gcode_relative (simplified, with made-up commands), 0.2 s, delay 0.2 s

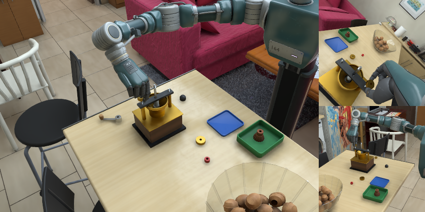R 623 -191 186, -1 0 -100, -7 100 0, 9, tips 15 30 124, 16 64 125, 7 45 63, -10 43 55, -22 42 51. Camera 1013 424 796, -45 -59 -67, -76 65 -7

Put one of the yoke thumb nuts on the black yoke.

G91 G1 X-0.2 Y0.5 Z-4.3 A0.0 B0.0 C0.0 S0.0
